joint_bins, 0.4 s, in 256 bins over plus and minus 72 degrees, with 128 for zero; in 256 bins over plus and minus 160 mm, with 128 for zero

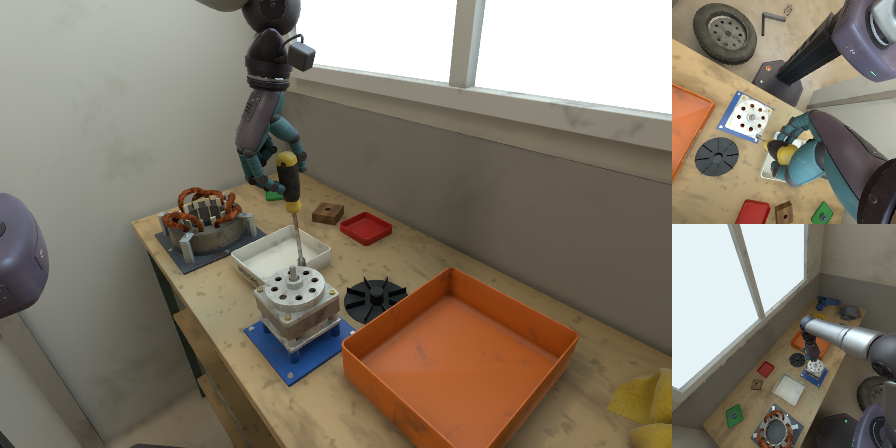R joints 6 29 -18 90 10 73 162, 503 -157 1120, 46 -2 -89, -87 18 -46, 32, tips 16 25 124, 24 72 125, 6 73 126, -9 40 61, -21 40 55. Torso joints 797. Base. Camera 221 -652 1360, 51 69 -51, 78 -62 -5

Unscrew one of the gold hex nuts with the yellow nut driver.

136 127 140 128 108 121 51 47 128 128 128 128 128 128 128 128 128 128 129 127 128 129 126 128 128 128 128
